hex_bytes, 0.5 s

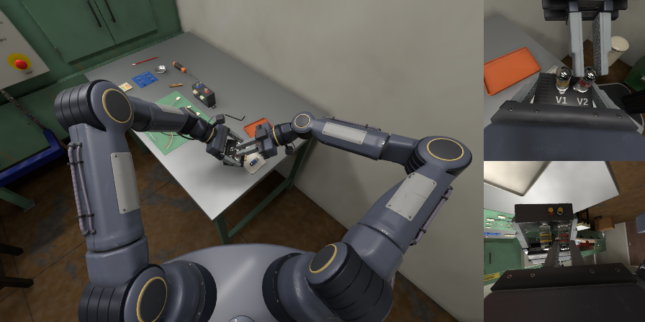R -5 577 432, -87 49 -4, 5 0 -100, 20. L -12 631 464, 77 64 -8, -12 2 -99, 100. Camera 736, 0 83 56, 100 0 0

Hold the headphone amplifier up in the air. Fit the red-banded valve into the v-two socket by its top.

8017FE7F9800800800FFE8008008008008008002F3
